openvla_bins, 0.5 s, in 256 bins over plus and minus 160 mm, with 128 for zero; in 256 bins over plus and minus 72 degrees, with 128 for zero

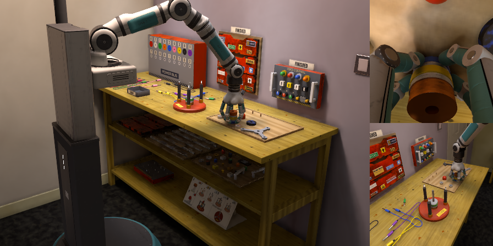R 240 -18 2001, -1 94 34, 2 34 -94, 42, tips 0 -28 146, 28 -9 146, 17 24 147, -18 25 146, -28 -9 146. Base. Camera 704, 1 -94 -35

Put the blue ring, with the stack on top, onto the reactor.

127 88 115 128 129 128 45 128 128 128 128 129 128 128 128 128 128 128 128 128 127 128 128 128 128
